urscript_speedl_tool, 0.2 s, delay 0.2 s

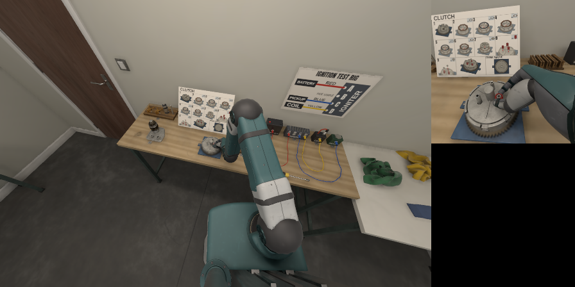R -2 803 577, -62 71 34, 48 0 88, 5, tips 16 32 124, 16 59 125, 6 45 63. Base. Head 1 54. Camera 876, 0 81 59, 100 0 0

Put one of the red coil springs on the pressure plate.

speedl(in_tool([0.000, 0.000, 0.000, 0.00, 0.00, 0.00]), a=5)
rq_move(226)
set_thumb([0.001, -0.027, 0.003])
set_index([-0.001, 0.025, 0.003])
set_middle([0.000, 0.000, 0.000])
set_base([0.000, 0.000, 0.00])
set_head([0.00, 0.00])
